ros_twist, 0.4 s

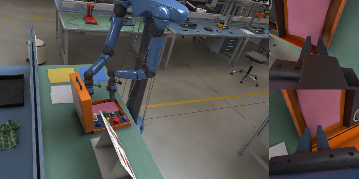R 514 69 857, 15 41 -90, 23 87 44, 18. L 323 122 856, 15 41 -90, -23 -87 -44, 17. Base. Camera 1309 1183 1978, -63 -54 -56, -73 66 18

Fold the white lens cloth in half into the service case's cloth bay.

right_twist: {linear: {x: -0.010, y: -0.023, z: 0.055}, angular: {x: 0.00, y: 0.00, z: 0.00}}
right_gripper: {position: 0.018}
left_twist: {linear: {x: -0.009, y: -0.024, z: 0.055}, angular: {x: 0.00, y: 0.00, z: 0.00}}
left_gripper: {position: 0.017}
cmd_vel: {linear: {x: 0.000, y: 0.000}, angular: {z: 0.000}}
